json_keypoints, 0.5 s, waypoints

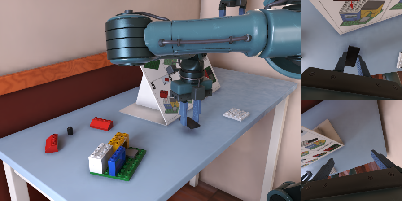R 539 -238 245, -1 1 -100, 0 -100 -1, 110. L 343 194 36, 0 0 -100, -25 -97 0, 31. Base. Camera -191 785 414, 71 -59 -37, -64 -77 0
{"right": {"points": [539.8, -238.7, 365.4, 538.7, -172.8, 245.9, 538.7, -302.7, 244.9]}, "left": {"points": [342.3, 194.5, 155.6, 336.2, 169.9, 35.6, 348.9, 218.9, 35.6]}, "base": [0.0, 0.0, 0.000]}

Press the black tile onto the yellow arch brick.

{"right": {"points": [539.6, -238.4, 365.5, 538.6, -172.6, 246.0, 538.6, -302.6, 245.1]}, "left": {"points": [361.9, 382.1, 198.2, 353.9, 374.8, 78.3, 368.9, 388.2, 78.1]}, "base": [-0.1, 0.2, 0.000]}
